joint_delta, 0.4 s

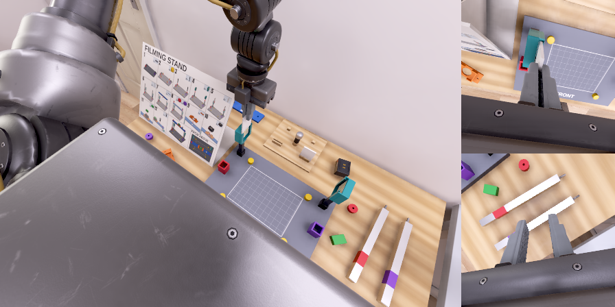R joints 100 75 -103 122 -59 10 -108, 438 -354 183, 19 44 -88, 92 -38 0, 28. L joints 118 33 -115 127 -69 13 1, 432 222 225, 0 0 -100, -2 -100 0, 3. Torso joints 712. Base. Camera 105 40 632, 41 30 -86, 59 -81 0

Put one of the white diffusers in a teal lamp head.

L486500496500503483499497
